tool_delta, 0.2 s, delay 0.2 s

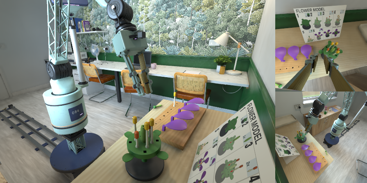R 19 210 552, 26 91 -34, -79 -1 -62, 28. Camera 493, -2 37 93, 100 4 0

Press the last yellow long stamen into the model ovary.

R459402490505499491500
